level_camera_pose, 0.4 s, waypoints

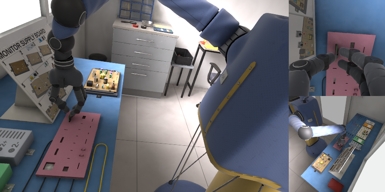R -211 462 563, 5 100 0, 100 -5 5, 5, tips 0 -15 177, 15 14 178, -15 13 178. Camera 531, 9 53 84, 99 -17 0
R447616391505600500600495505005t500500500i500500500m500500500

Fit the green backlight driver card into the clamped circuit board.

R447620391505600500600495504005
